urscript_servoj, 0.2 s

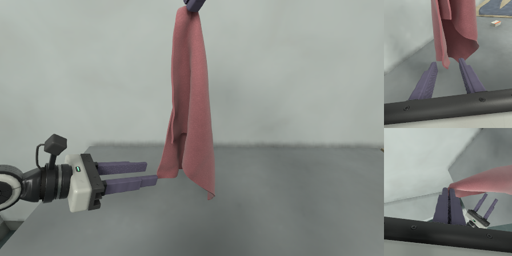R joints 142 24 -100 68 -55 68 101, 558 -27 795, 57 51 -64, -51 -39 -77, 3. L joints 97 65 -108 118 105 -11 -20, 523 91 433, 51 -77 -38, -84 -55 0, 49. Torso joints 404. Base. Head -3 29. Camera 161 -5 756, 88 -4 -48, -5 -100 0
servoj([2.4795, 0.4182, -1.7516, 1.1891, -0.9662, 1.1810, 1.7684]) # right
rq_move(250) # right
servoj([1.6859, 1.1267, -1.8842, 2.0531, 1.8408, -0.1939, -0.3412]) # left
rq_move(157) # left
set_torso([0.404])
set_base([0.000, 0.000, 0.0000])
set_head([-0.0493, 0.4982])

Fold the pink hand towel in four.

servoj([2.4795, 0.4195, -1.7515, 1.1902, -0.9656, 1.1801, 1.7703]) # right
rq_move(254) # right
servoj([1.6296, 1.0636, -1.8447, 1.9978, 1.8805, -0.1856, -0.3979]) # left
set_base([0.000, 0.000, 0.0001])
